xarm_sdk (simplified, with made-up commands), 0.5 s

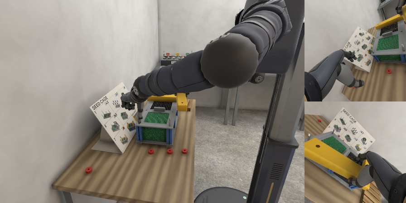R 389 -183 223, 17 4 -99, 96 24 17, 49, tips 15 14 124, 24 78 125, 7 78 125, -10 40 59, -20 38 54. L 501 251 290, 17 -17 -97, -70 67 -24, 74, tips 15 -2 124, 24 -91 125, 6 -91 125, -10 -41 66, -22 -39 59. Base. Camera 192 891 647, 31 -86 -40, -95 -32 -3
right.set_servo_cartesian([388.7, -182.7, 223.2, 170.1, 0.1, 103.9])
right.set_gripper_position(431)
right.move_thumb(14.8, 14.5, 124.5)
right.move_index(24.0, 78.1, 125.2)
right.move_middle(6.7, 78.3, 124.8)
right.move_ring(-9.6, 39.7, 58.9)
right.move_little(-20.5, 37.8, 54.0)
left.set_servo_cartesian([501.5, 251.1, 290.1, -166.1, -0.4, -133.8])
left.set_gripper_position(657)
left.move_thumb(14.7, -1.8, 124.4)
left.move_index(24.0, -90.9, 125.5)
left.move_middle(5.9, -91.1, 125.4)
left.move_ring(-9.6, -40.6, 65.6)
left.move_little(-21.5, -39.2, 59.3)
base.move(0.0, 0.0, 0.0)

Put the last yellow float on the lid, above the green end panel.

right.set_servo_cartesian([388.5, -182.7, 223.6, 170.1, 0.0, 103.9])
right.set_gripper_position(301)
right.move_thumb(17.1, 44.1, 117.4)
right.move_index(22.5, 62.6, 122.3)
right.move_middle(6.1, 63.7, 121.1)
right.move_ring(-9.8, 40.0, 58.5)
right.move_little(-19.9, 37.7, 54.1)
left.set_servo_cartesian([501.6, 250.7, 289.9, -166.1, -0.4, -133.8])
left.set_gripper_position(661)
left.move_thumb(14.8, -1.9, 124.4)
left.move_index(24.0, -91.1, 125.5)
left.move_middle(5.9, -91.3, 125.5)
left.move_little(-21.3, -39.0, 58.8)
base.move(-0.1, 0.0, 6.7)
